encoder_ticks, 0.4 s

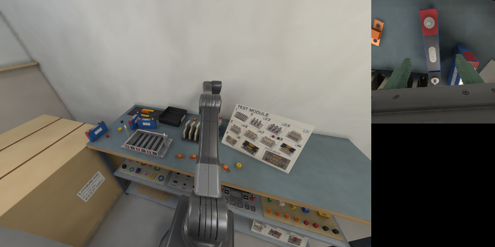R joints -10 72 17 0 91 -1, 817 68 120, 0 0 -100, 20 -98 0, 74. Torso joints 530. Base. Head 17 38. Camera -84 26 684, 75 23 -62, 29 -96 0
1934,2869,2241,2048,3082,2033,74,530,0,0,2048,2241,2480

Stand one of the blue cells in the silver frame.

1933,2896,2254,2048,3041,2033,74,530,0,0,2048,2239,2479
